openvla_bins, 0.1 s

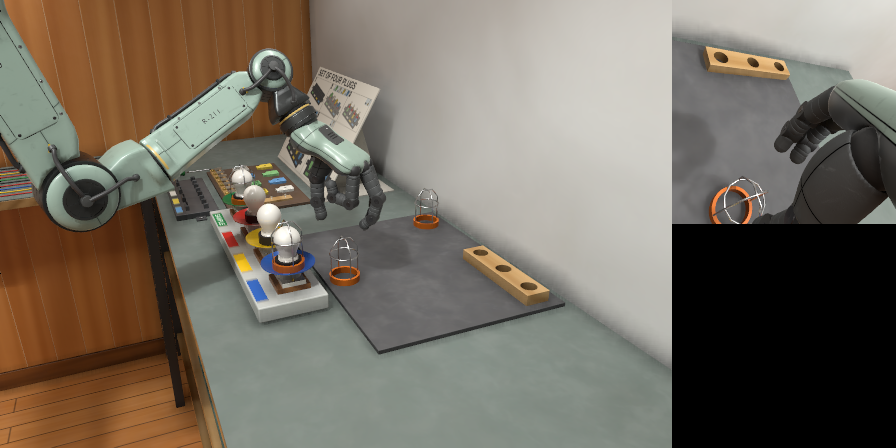R 14 -17 992, 1 92 39, 92 14 -37, 66, tips 19 14 149, 31 98 150, 8 98 150, -13 48 80. Base. Camera 512, -3 -92 -39

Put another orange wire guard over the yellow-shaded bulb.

129 131 129 128 128 128 146 128 128 128 128 128 128 128 128 128 128 128 128 128 128 128
